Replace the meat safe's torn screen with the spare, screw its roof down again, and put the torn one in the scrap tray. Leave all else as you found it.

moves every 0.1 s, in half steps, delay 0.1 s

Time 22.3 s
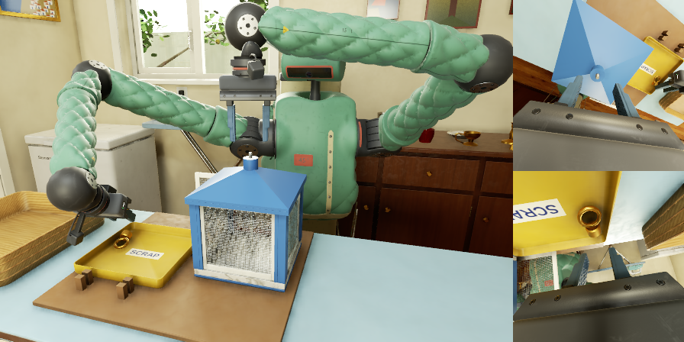C518 R415601450511564576401500514038e377518523 L495546427500600500400500504056e620508443

hold
hold
L503496503
R504496501
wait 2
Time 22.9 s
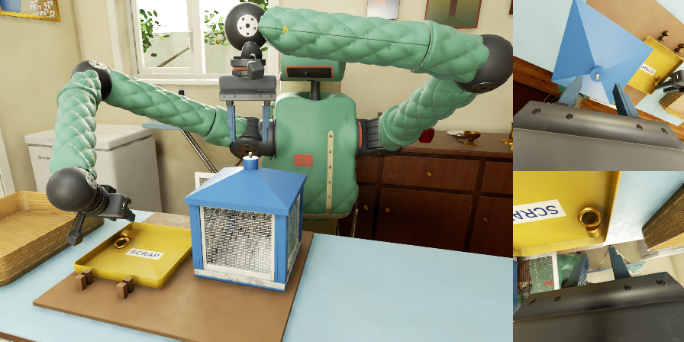C518 R415601450511564576401500514038e377518523 L495546427500600500400500504056e620508443

hold
R503508503500500500494
R503520503
R503528503
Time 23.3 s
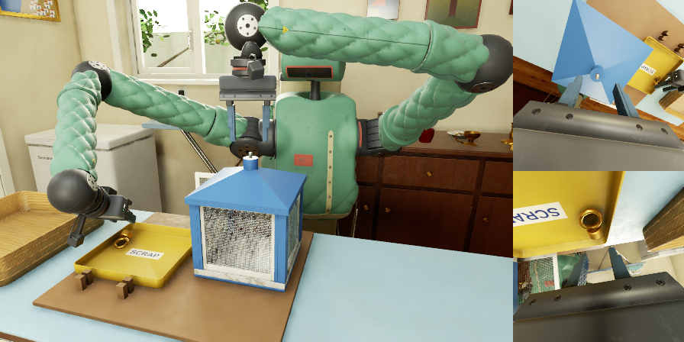C518 R415603450511564576401500514032e377519522 L495546427500600500400500504056e620508443

R506530501
R506524501
R503518503
R503514503
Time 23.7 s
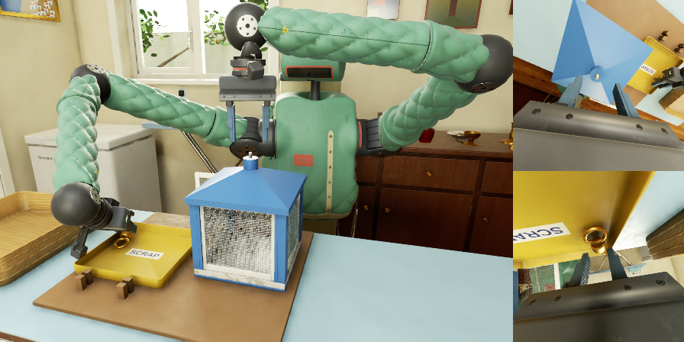C518 R415609450511564576401500514032e377521520 L495546427500600500400500504056e620508443

R503512503
R504508501
R504506501
hold
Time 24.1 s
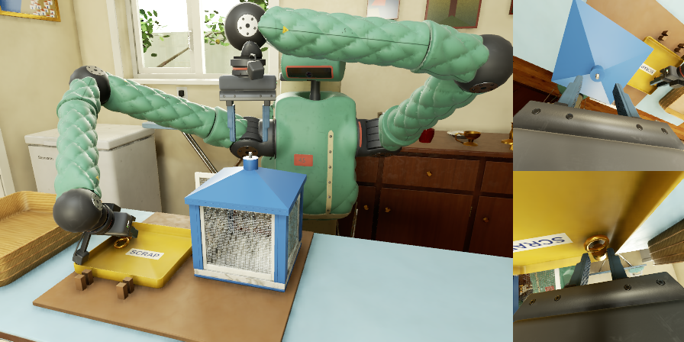C518 R416612450511564576401500514032e377522519 L495546427500600500400500504056e620508444

hold
R503496503500500500468
hold
R502496500
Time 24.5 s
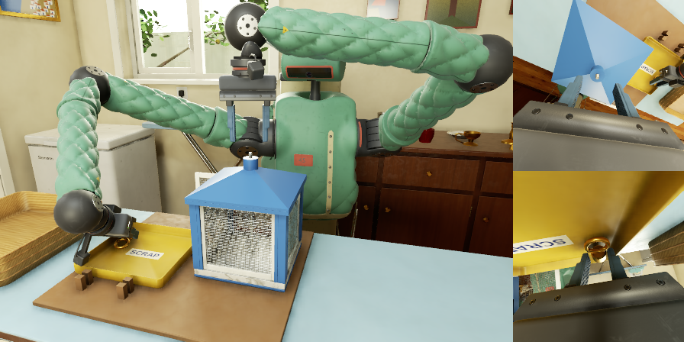C518 R416613450511564576401500514030e377522519 L495546427500600500400500504056e620508444

hold
R501494502
R503484503
R506470501
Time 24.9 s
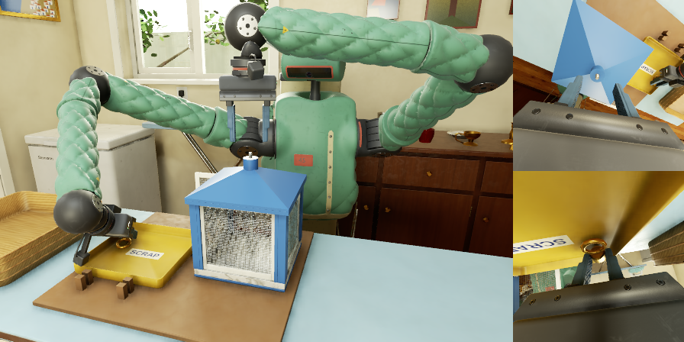C518 R416612450511564576401500514025e377522519 L495546427500600500400500504056e620508444

R510452500
R514444501e514476491
R512454501e515478489
R508470502e510492486
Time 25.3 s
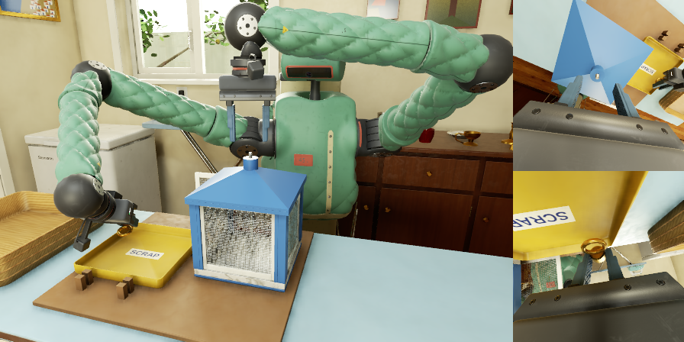C518 R418602450511564576401500514025e379517521 L495546427500600500400500504056e620508443

R504484501e506500485
hold
hold
hold
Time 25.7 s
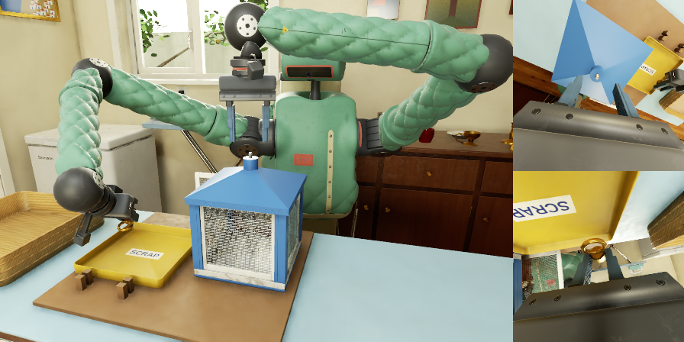C518 R419600450511564576401500514025e379516521 L495546427500600500400500504056e620508443

R503496505501502506500
R502496507502508511500
R506498510502516519500
R507498514502526527500
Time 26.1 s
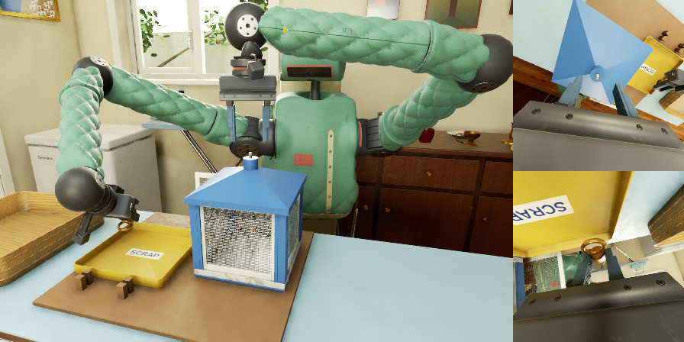C518 R419601451511564576402492520025e380515521 L495546427500600500400500504056e620508443

R508498518501536539500
R509498521503544548500
R513498524505550555500e538448488
R514500526506556559500e546440486
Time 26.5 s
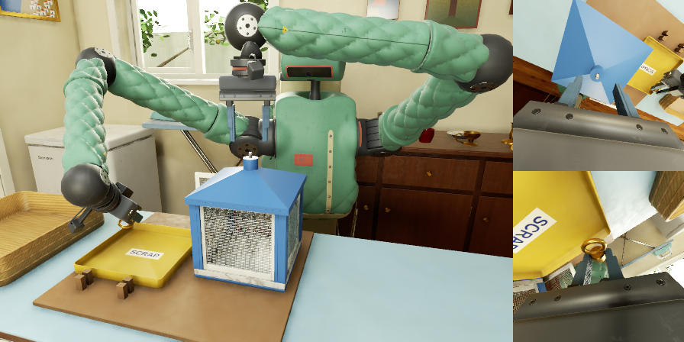C518 R421601455512566574422460549025e384505523 L495546427500600500400500504056e620508443

R514500528506560561500e548438487
R512498528507562563500e555434484
R512498528507562563500e535460492
R514500528508562562500e505492505
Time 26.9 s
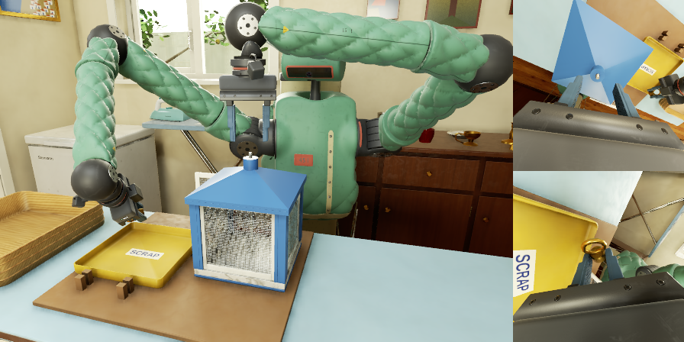C518 R423602460514568572477432570025e394492524 L495546427500600500400500504056e620508443

R512500528506562561500e490504514
R512500528508562560500e491504512
R514500528508566560500e491506512
R514500528509564558500e488508514
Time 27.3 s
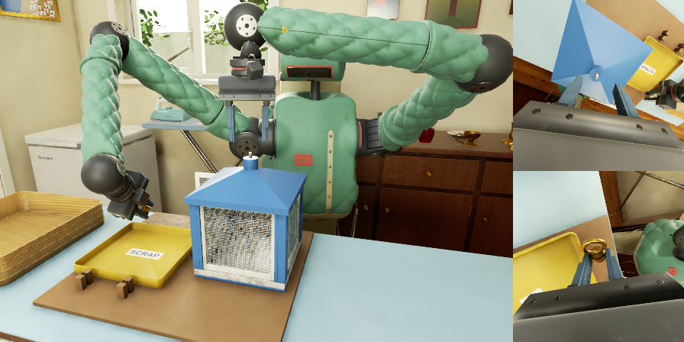C518 R426603466516571568542433560025e392491531 L495546427500600500400500504056e620508443

R512498526509564558500e487510513
R512500528511564558500e501496506
R512500528511566558500e505492505
R514500528511566556500e498498510
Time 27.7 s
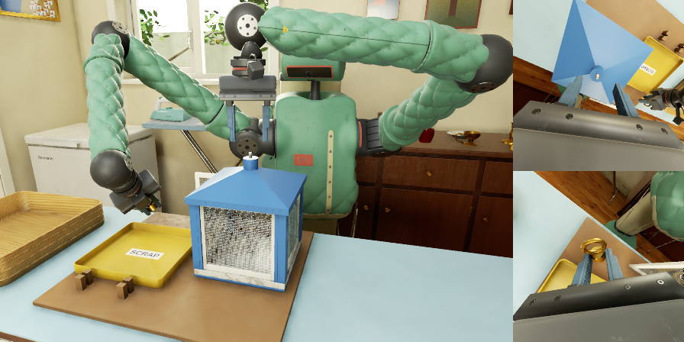C518 R428604472517574565588459523025e392489536 L495546427500600500400500504056e620508443

R512498526511562550500e491506510
R511500523510556546500e496504507
R510502519507546539500e488512505
R509508514507536530500e491512496
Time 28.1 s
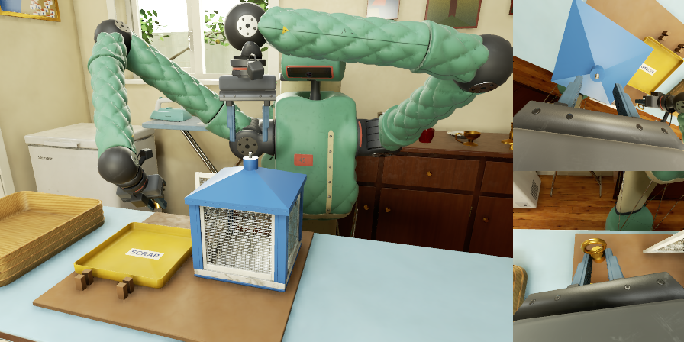C518 R430605477519575563598491481025e390489542 L495546427500600500400500504056e620508443

R504526509504520517500
R503542505502508507500
R503538503
R501528502
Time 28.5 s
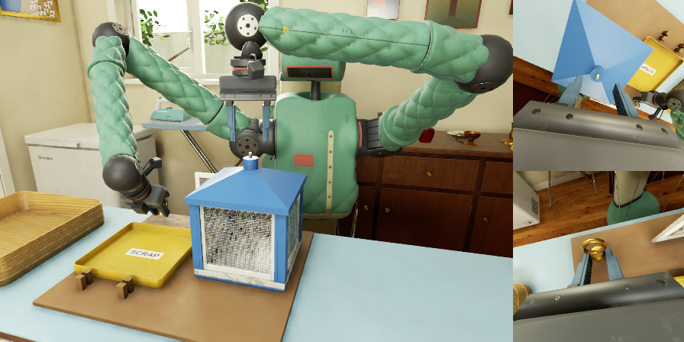C518 R431612478519575563596500471025e389492538 L495546427500600500400500504056e620508443

R501516502
R501510502498500500529
R501504502
hold
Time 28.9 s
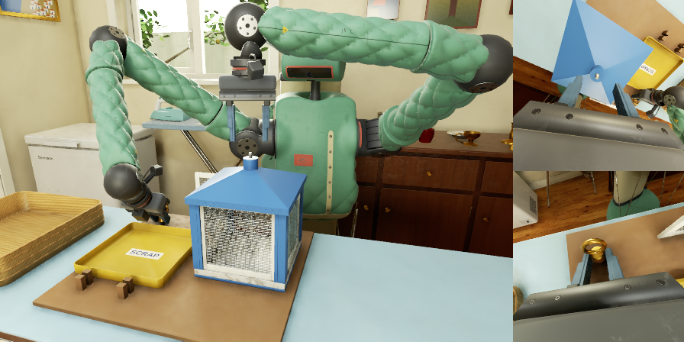C518 R431616478519576563596499471047e388493537 L495546427500600500400500504056e620508443

hold
hold
hold
hold
L503514503
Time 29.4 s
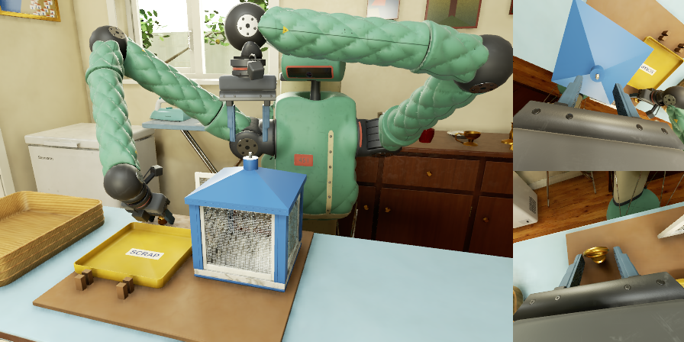C518 R430616478519576563596500471054e388493537 L495546427500600500400500504056e620508443

L504532501
L504548499
R502494500 L506556501e499528485
R500482498 L505544503
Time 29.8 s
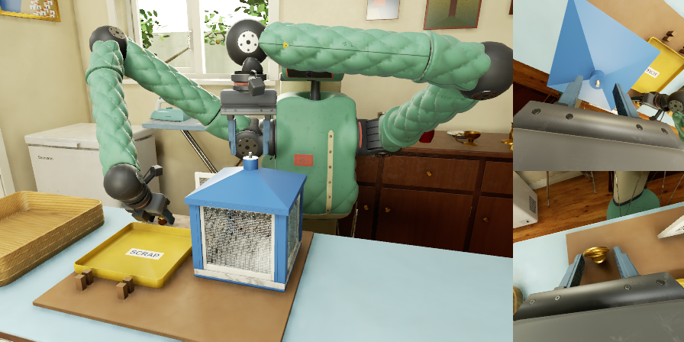C518 R430616478519575563596500471054e388493537 L496557427500600500400500504056e621513441

R501464496 L503524503500500500460
R499446494 L503508503500500500460
R498434489 L503498503500500500460
R499430487498500500500 L501496502500500500464
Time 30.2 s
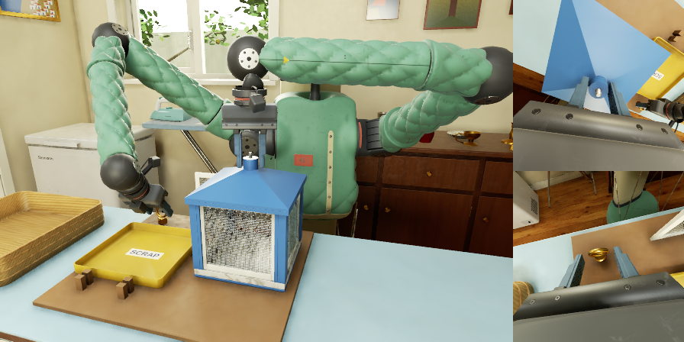C518 R430606476519576562596499471054e390490541 L496560427500600500400500504031e622514440

R499430487494496499500e512480511
R502438490483486494500e501490529
R506446493471476491500e484508550 L503494503
R508444494464466489500 L503484503
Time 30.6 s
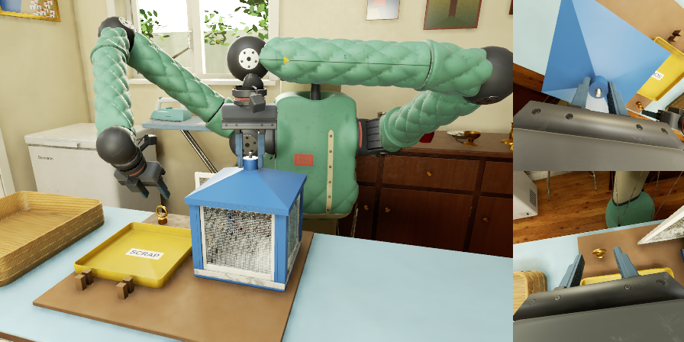C518 R430593473517582554598492481054e390487551 L496560427500600500400500504031e621514440

R510436492459460490500 L501468502
R513434491457458492500 L501446502
R511436490458458494500 L503426503
R513434489459456498500 L502408500e484468517
